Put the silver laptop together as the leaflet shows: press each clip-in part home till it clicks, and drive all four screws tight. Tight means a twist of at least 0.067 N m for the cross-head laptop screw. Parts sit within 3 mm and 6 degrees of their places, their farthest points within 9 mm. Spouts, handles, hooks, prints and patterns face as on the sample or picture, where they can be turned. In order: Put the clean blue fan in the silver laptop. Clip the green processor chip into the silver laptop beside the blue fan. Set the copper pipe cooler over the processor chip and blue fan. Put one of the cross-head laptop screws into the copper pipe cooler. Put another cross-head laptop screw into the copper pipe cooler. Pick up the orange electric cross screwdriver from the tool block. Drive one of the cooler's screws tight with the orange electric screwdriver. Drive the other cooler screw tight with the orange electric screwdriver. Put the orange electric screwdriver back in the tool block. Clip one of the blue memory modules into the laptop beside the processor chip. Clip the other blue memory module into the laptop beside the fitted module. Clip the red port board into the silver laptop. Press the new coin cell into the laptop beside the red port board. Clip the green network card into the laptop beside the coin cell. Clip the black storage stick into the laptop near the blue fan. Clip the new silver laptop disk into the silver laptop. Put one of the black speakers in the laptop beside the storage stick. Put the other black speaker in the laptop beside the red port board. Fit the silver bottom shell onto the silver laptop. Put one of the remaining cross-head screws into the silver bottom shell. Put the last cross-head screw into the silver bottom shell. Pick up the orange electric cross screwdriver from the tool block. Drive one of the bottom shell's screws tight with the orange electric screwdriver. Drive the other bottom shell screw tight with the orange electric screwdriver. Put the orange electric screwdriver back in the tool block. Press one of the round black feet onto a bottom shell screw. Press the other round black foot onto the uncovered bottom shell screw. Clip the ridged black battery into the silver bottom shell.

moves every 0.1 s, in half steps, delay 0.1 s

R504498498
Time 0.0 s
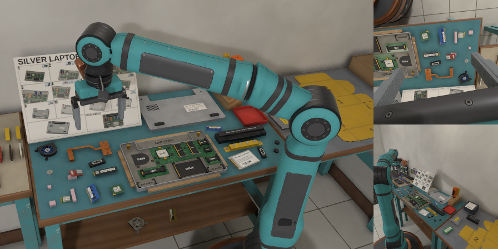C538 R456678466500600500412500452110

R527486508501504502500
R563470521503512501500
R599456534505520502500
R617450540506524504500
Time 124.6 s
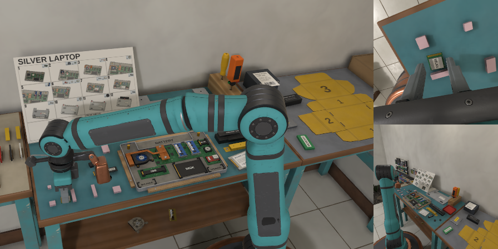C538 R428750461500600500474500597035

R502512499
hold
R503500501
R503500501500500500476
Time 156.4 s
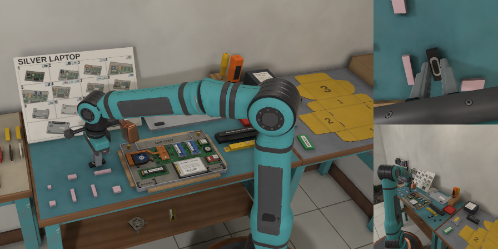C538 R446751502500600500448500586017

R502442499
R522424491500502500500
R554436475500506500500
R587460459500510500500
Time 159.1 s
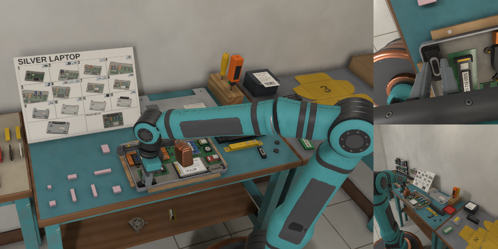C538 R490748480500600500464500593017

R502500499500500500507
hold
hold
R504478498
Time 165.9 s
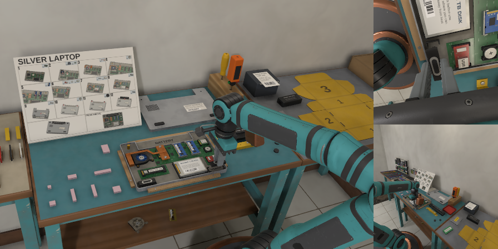C538 R549743503501600500464500593017

hold
R501516502
R501532502
R501536502
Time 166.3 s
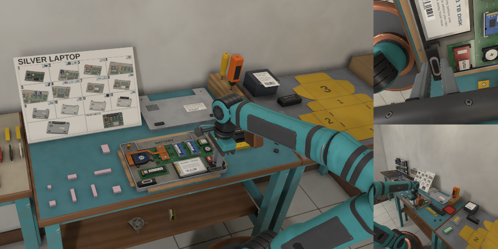C538 R549744503500600500464500593017

R500526500
hold
R499506498
hold
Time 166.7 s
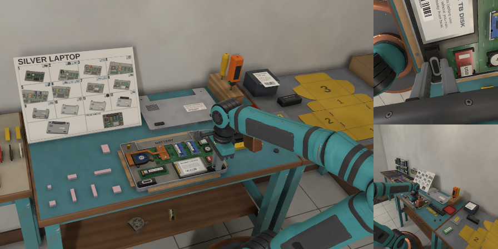C538 R549748503500600500464500593017

hold
R499502498500500500510
R499502498500500500507
hold
hold
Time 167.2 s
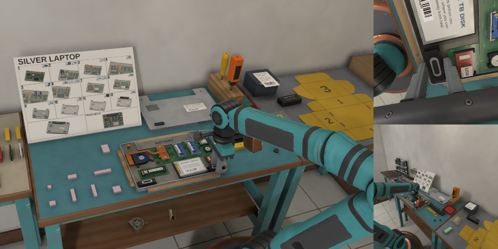C538 R549748503500600500464500593024

R500480500
R500444500
R501428523501486502500
R505438563501462502500
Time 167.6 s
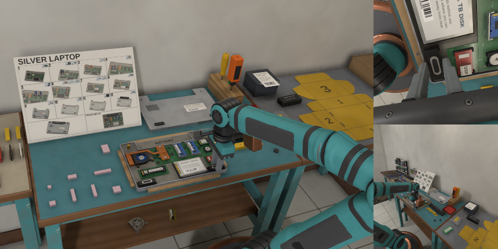C538 R549746503500600500464501593024

R506466602500440500528
R507484625500428500500
R507492634502424499500
R509494635502422499500
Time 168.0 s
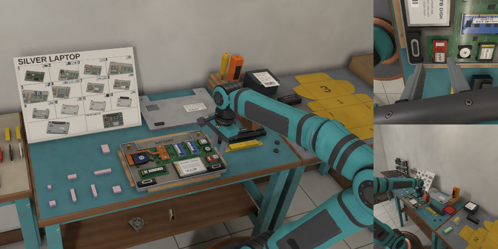C538 R550738519500600499436500577052

R509494635502422499500
R510496632502422499500
R510498632502422499500
R510500632502422499500
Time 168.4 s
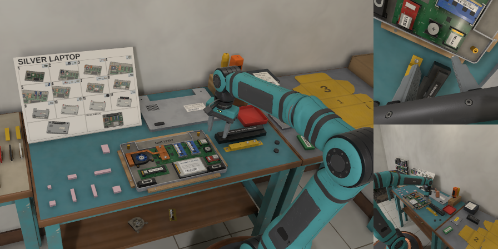C538 R551737539500600499411500546052

R509504633502422499500
R509510633503422501500
R508520631503422501500
R509528629501424502500
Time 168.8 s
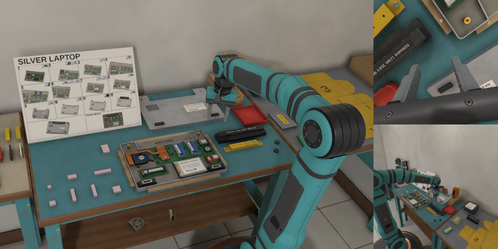C538 R553738561500600499400500502052

R507528604500438500500
R505520563500462500500
hold
hold
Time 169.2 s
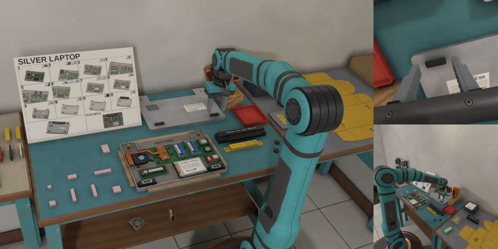C538 R554743580500600499407499464052

hold
hold
R499522498
R499544498
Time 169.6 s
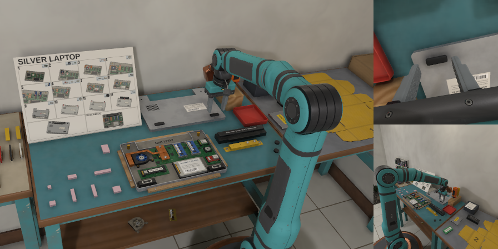C538 R554743580500600500407500464052

R499548498
R501532497
hold
hold
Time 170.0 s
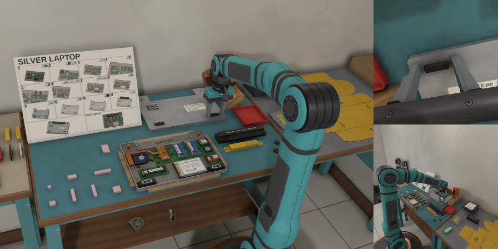C538 R554749580500600499407500464052

hold
R499498498502502499472
hold
hold
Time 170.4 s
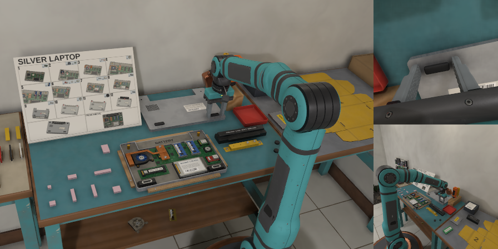C538 R554750580500600500407500464040

R499498498500500500500
R499472498
R499428498
R505386485
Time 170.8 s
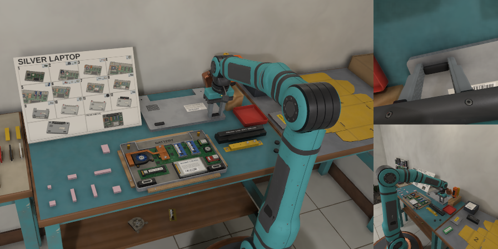C538 R554749580500600500407500464039

R515368459
R523372432
R528378417
R527384410
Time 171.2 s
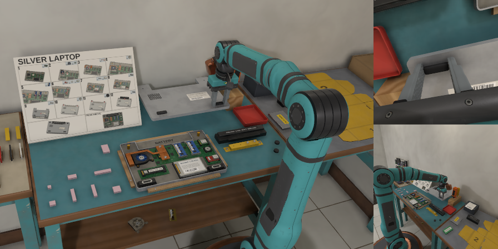C538 R556730575501600500407501464039

R530388407
R532402400
R533422388
R520448377
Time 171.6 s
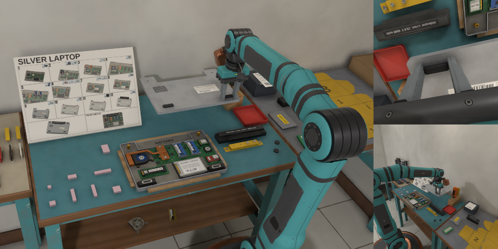C538 R561712560501600500407501464039

R494472368
R464494368
R441514375
R432542390
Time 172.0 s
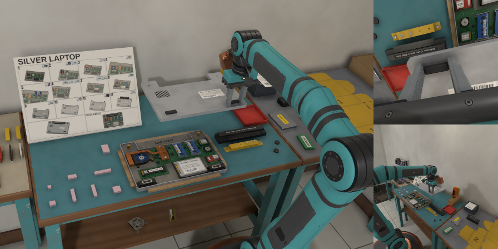C538 R561705539501600500407501464039

R434572406
R443600422
R453618435
R460628445
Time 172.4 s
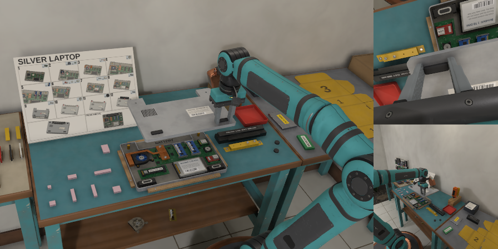C538 R549718521501600500407501464039

R465634454
R474612463
R484570478
R493528490
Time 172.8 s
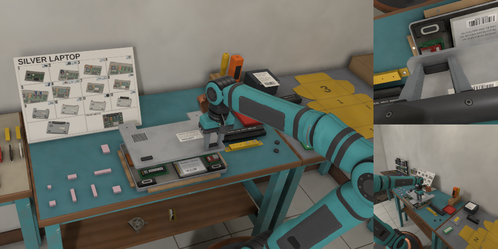C538 R544739514501600500407501464039

hold
hold
hold
R512498473494500500500
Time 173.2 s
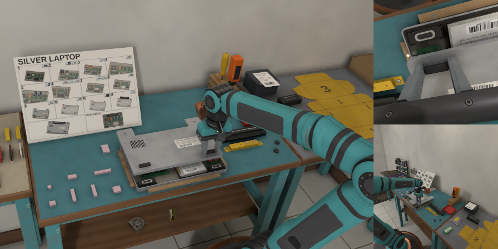C538 R543741513501600500407501464039

R522500449489500500500
R524510440487500499500
R519520453
R511522474494500500500
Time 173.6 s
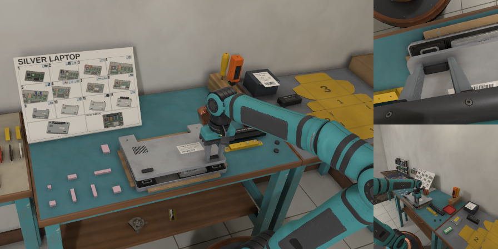C538 R547742505502600494407499464039

R505518487
R501514493
R499510498
R499506498
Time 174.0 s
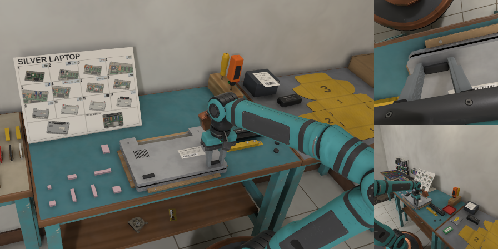C538 R547745504501600494407499464039

hold
hold
R499498498
R499492498
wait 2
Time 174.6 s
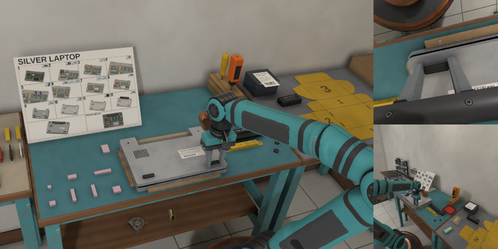C538 R547745504502600493407499464039

R500496500
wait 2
R502496499
R501496497502500499500
R501498497
R499502498
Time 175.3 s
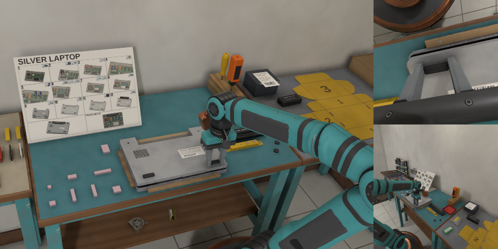C538 R547744504502600492407499464039

R500506500
R500506500
R502504499
hold
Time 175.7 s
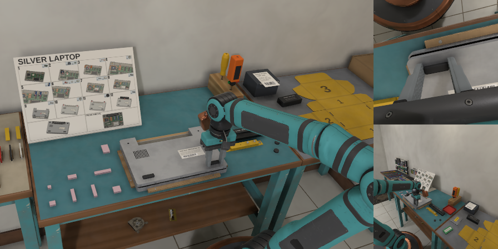C538 R547745504502600494407500464039

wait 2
R501500497497500499510
R501500497497500499509
hold
R500498500500500500500
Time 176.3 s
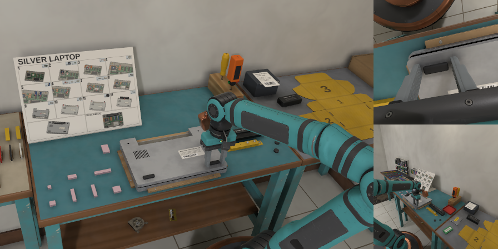C538 R547745504502600493407500464048

R500492500
R500462500
R498432505
R489430540503500501500
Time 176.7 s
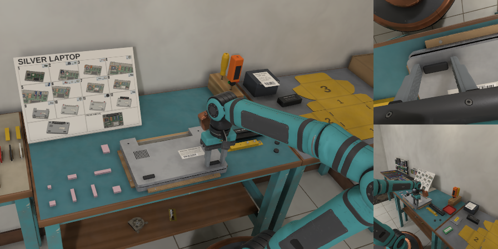C538 R547744504503600493407500464048

R477454579503500501525
R467480612505500502500
R464494626505500502500
R463500628507500501500
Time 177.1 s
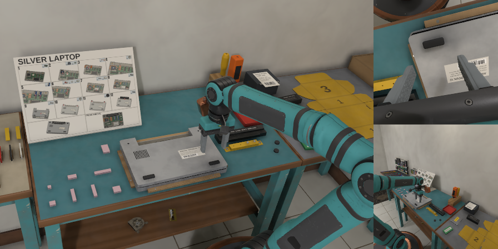C538 R543735517502600495407500464073

R464508626507500501500
R464526621507500501500
R470540608505500502500
R479536574505500502500
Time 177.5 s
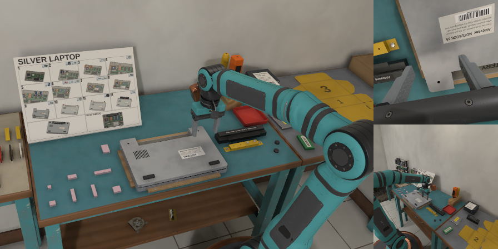C538 R537737538501600498407500464073

hold
hold
hold
hold
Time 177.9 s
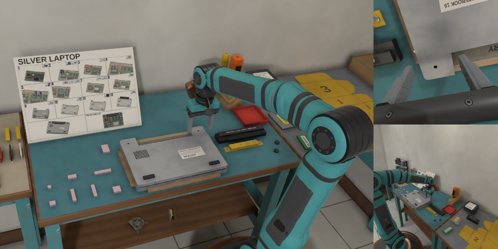C538 R535741545500600500407500464073

hold
R499498503
R498502505502500499500
R499520507
R499540503
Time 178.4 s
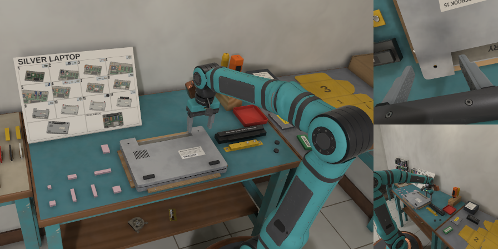C538 R535741545500600500407500464073

R500540500
R502528499
hold
R502502499
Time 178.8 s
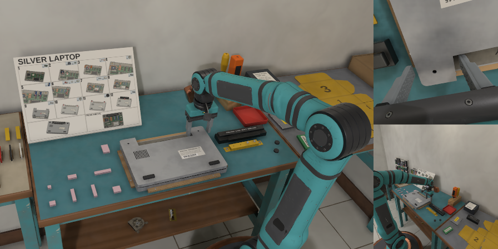C538 R535747546500600501407501464073

hold
R501498497500500500470
hold
hold
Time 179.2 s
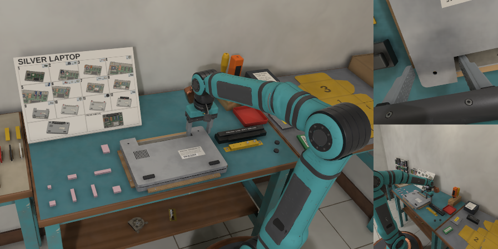C538 R535747546500600501407501464063

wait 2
R502496495
R503496492498500501500
R503500492
R502506495
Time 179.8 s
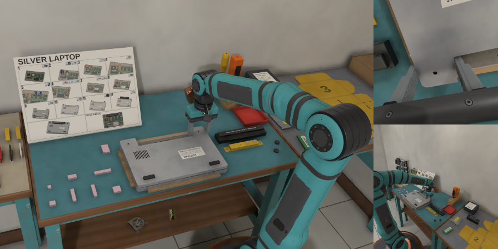C538 R535747546500600501407501464058

R501508497
R499508498500500500500
R499506498
hold
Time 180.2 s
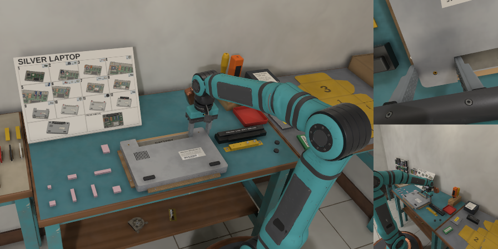C538 R535748545501600500407501464058

hold
R502504499
R502500499500500500511
hold
hold
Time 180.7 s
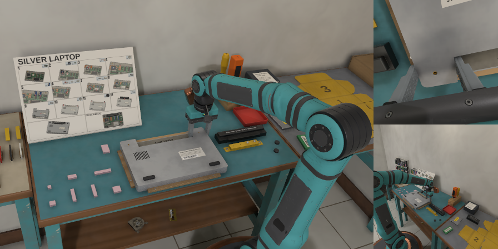C538 R535748545501600500407501464069

hold
R501490497
R501460497
R507430497500498500500
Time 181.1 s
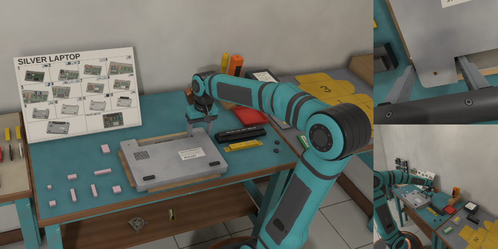C538 R535748545501600500407501464069

R547430493492492497500
R594452486482486493460
R632478483474480489460
R645490482471478488460
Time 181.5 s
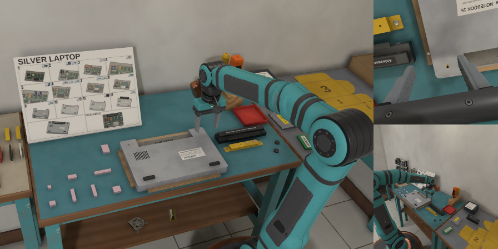C538 R544738544503600495409501459059

R648496481472476486469
R648504481474476485500
R646520480475476482500
R634534483476480484500
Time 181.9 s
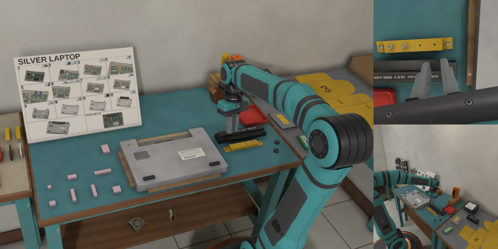C538 R568738541512597480415500447017

R594532486482486488500
R551520492491492493500
R517506495
hold
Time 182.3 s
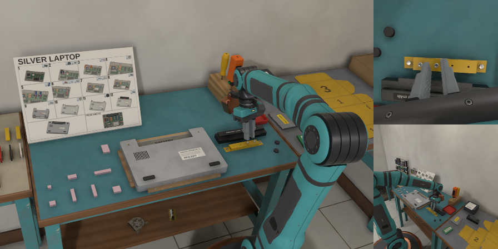C538 R583743539519594472419499441017

hold
hold
R502520499
R502538499
R501540497
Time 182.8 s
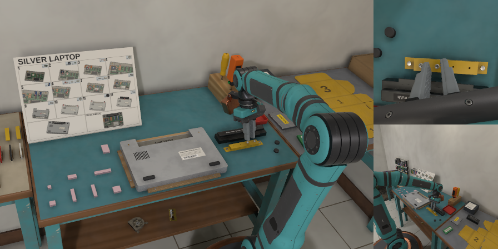C538 R583743539520594472419500441017

R501524497
R501508497
hold
hold
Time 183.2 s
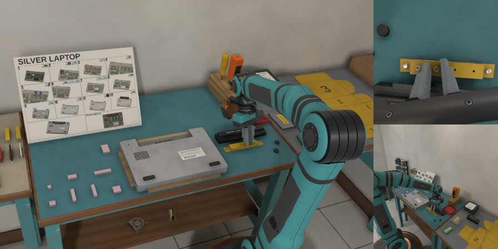C538 R584749539520594472419500441017

R500498500500500500483
hold
hold
hold
